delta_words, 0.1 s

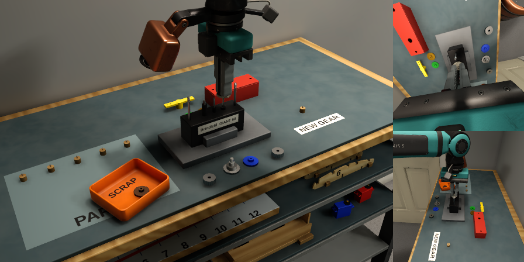R 43 397 729, 0 100 -1, 49 -1 -87, 7. Camera 520, -1 56 83, 100 2 0

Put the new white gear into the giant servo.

R down 6 close 7
